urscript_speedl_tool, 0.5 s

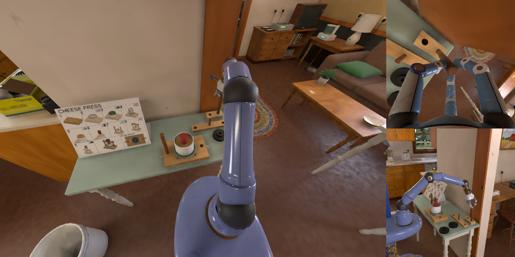R 190 517 714, 5 93 37, 91 -19 37, 17, tips 0 -16 146, 14 7 147, -14 9 147. Base. Camera 716, 0 77 64, 100 0 0

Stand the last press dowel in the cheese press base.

speedl(in_tool([0.020, 0.012, -0.064, 0.00, 0.00, 0.00]), a=5)
rq_move(229)
set_thumb([0.000, 0.004, -0.006])
set_index([-0.006, -0.002, -0.008])
set_middle([0.003, -0.005, -0.007])
set_base([0.000, 0.000, 0.000])
